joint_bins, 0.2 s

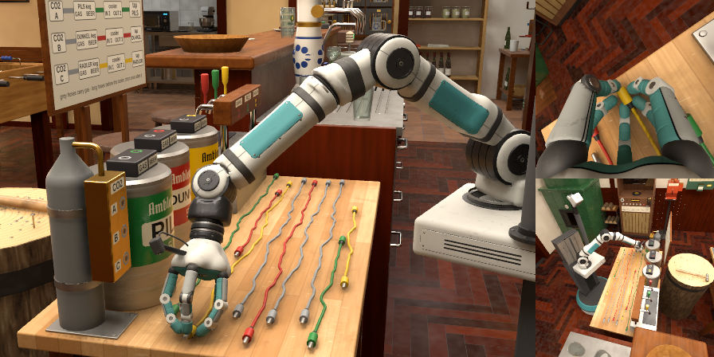R joints -55 49 79 48 42 88, 370 655 21, -23 54 -81, 32 -75 -59, 26, tips 0 -23 147, 19 -6 146, 12 16 145, -11 16 145, -19 -6 146. Torso joints 513. Base. Camera -281 1355 547, 56 -79 -27, -82 -58 0

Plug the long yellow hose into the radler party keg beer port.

135 128 139 174 131 82 40 128 128 128 129 128 129 128 128 128 128 128 128 127 128 129 128 128 128 128
